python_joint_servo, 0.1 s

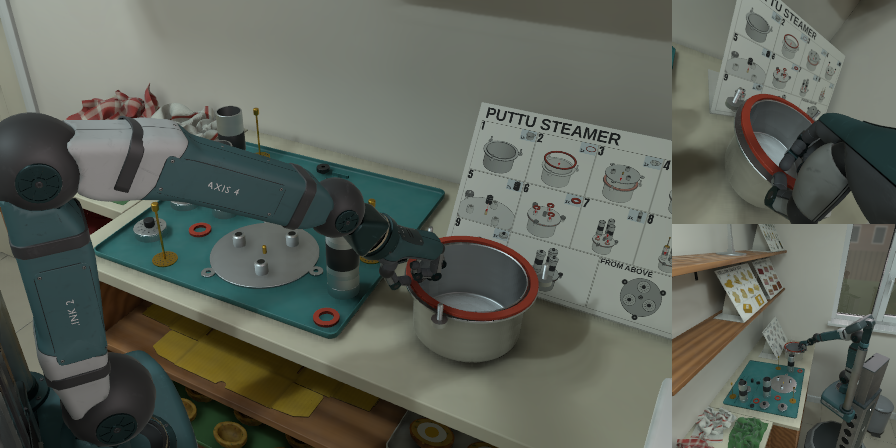R joints 1 -7 127 16 11, 518 14 113, 13 12 -99, 98 -17 10, 0, tips 19 34 107, 19 55 108, 7 44 66. Torso joints 474. Base. Camera 60 -690 781, 35 75 -56, 90 -43 -2
arm.servo_j([0.017, -0.131, 2.225, 0.287, 0.199])
arm.gripper.move(0.000)
arm.move_thumb(0.019, 0.034, 0.107)
arm.move_index(0.019, 0.055, 0.108)
arm.move_middle(0.007, 0.044, 0.066)
torso.move(0.474)
base.move(0.000, 0.000, 0.000)

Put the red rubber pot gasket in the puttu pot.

arm.servo_j([0.015, -0.133, 2.225, 0.288, 0.201])
arm.move_thumb(0.019, 0.038, 0.105)
arm.move_index(0.020, 0.051, 0.105)
arm.move_middle(0.007, 0.044, 0.065)
